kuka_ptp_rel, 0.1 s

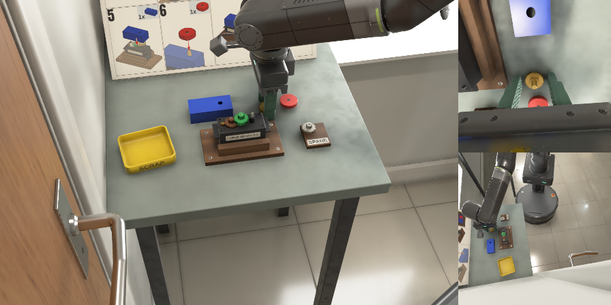R joints 16 58 55 0 67 -32, 667 -239 13, 0 0 -100, 27 -96 0, 40. Torso joints 371. Camera 633 517 739, 9 -65 -75, -99 -12 -2

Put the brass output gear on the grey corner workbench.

GRIP(44.4)
